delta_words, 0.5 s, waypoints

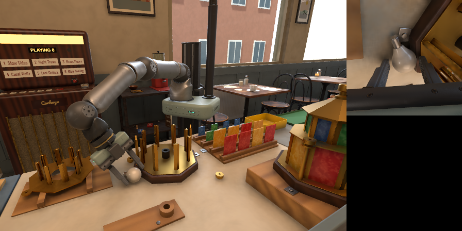R -130 340 468, 53 85 2, 64 -41 65, 54. Base. Camera 362, -1 32 95, 100 2 0

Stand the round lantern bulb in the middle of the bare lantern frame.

R right 0 close 14 B500500500
